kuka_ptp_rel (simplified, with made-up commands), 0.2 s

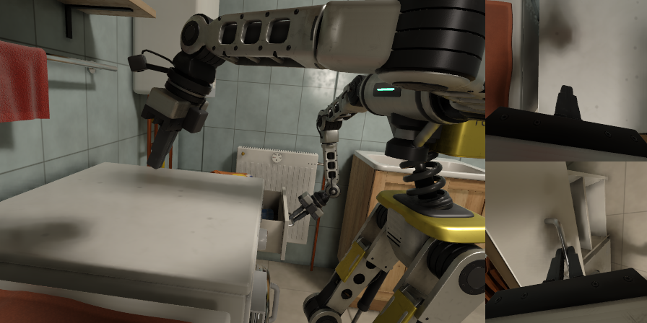R joints 3 72 -102 82 -72 -56 81, 153 -501 619, 70 -12 -70, -69 11 -71, 10. L joints 96 39 -93 83 -95 71 24, 590 183 1001, 37 -14 -92, -36 -93 -1, 0. Torso joints 405. Base. Camera 486 688 1120, -8 -97 -22, -99 7 8

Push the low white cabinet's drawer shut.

R: PTP_REL {A1 2.13, A2 0.45, A3 1.37, A4 -0.09, A5 0.36, A6 3.47, A7 -0.58}
R: GRIP(0.0)
L: GRIP(0.2)
